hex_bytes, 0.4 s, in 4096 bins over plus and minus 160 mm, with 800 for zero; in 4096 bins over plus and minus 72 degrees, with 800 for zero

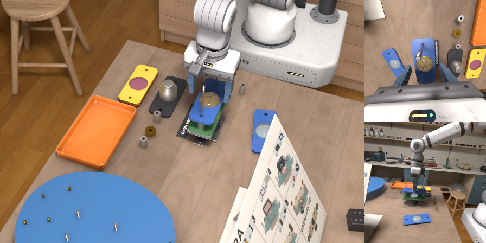R 76 894 841, 1 100 -1, -94 1 35, 72. Camera 1011, 1 76 64, 100 -2 0

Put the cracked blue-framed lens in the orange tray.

7F88018D380080280E625
